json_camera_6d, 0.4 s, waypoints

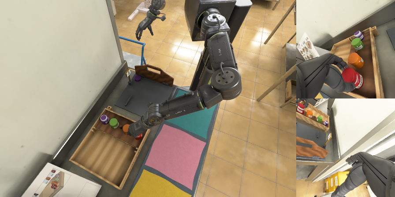R -17 -405 996, 3 52 85, -90 39 -20, 81, tips 13 -10 103, 18 89 104, 3 90 105, -11 90 102, -24 88 86. L -59 172 793, 3 53 85, 97 -23 11, 37, tips 13 -12 105, 20 -62 105, 5 -61 106, -8 -35 47, -18 -35 43. Base. Camera 857, -3 -52 -85
{"right": {"position": [-0.017, -0.405, 0.996], "rotation": [0.434, 0.761, -0.482, -0.900, 0.386, -0.202], "gripper": 0.081, "thumb": [0.013, -0.010, 0.103], "index": [0.018, 0.089, 0.104], "middle": [0.003, 0.090, 0.105], "ring": [-0.011, 0.090, 0.102], "little": [-0.024, 0.088, 0.086]}, "left": {"position": [-0.059, 0.172, 0.793], "rotation": [-0.252, -0.815, 0.522, 0.967, -0.227, 0.113], "gripper": 0.037, "thumb": [0.013, -0.012, 0.105], "index": [0.020, -0.062, 0.105], "middle": [0.005, -0.061, 0.106], "ring": [-0.008, -0.035, 0.047], "little": [-0.018, -0.035, 0.043]}, "base": [0.000, 0.000, 0.000]}

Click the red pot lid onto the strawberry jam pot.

{"right": {"position": [-0.017, -0.405, 0.996], "rotation": [0.434, 0.761, -0.482, -0.900, 0.386, -0.202], "gripper": 0.081, "thumb": [0.013, -0.010, 0.103], "index": [0.018, 0.089, 0.104], "middle": [0.003, 0.090, 0.105], "ring": [-0.011, 0.090, 0.102], "little": [-0.024, 0.088, 0.086]}, "left": {"position": [-0.058, 0.179, 0.803], "rotation": [-0.252, -0.815, 0.522, 0.967, -0.227, 0.113], "gripper": 0.022, "thumb": [0.013, -0.031, 0.101], "index": [0.019, -0.053, 0.104], "middle": [0.005, -0.049, 0.101], "ring": [-0.009, -0.036, 0.047], "little": [-0.018, -0.034, 0.043]}, "base": [0.000, 0.000, 0.000]}
